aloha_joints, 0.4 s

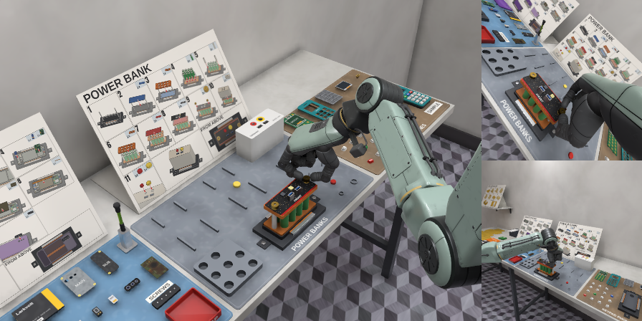R joints 29 5 98 31 -83 -57, 539 -124 906, 1 0 -100, 87 50 1, 4, tips 17 39 128, 24 72 129, 8 54 76, -14 51 67. Torso joints 780. Base. Camera -53 497 1665, 62 -46 -64, -62 -79 -3
[0.509, 0.087, 1.718, 0.549, -1.449, -0.998, 0.04, 0.017, 0.039, 0.128, 0.024, 0.072, 0.129, 0.008, 0.054, 0.076, -0.014, 0.051, 0.067, 0.780, 0.000, 0.000, 0.000]

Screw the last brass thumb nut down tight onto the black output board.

[0.511, 0.298, 1.440, 0.656, -1.791, -1.582, 0.00, 0.022, 0.044, 0.129, 0.024, 0.069, 0.131, 0.008, 0.052, 0.089, -0.013, 0.048, 0.080, 0.780, 0.000, 0.000, 0.000]
